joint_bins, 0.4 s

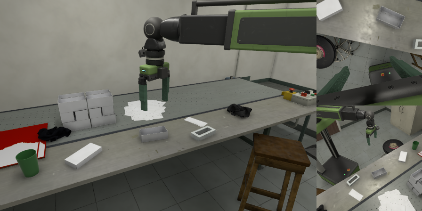R joints -12 111 0 -90 12, 668 131 289, 0 0 -100, 0 -100 0, 110. Torso joints 744. Camera 228 643 560, 59 -71 -39, -77 -64 0

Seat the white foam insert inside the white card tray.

134 123 128 128 126 150 128
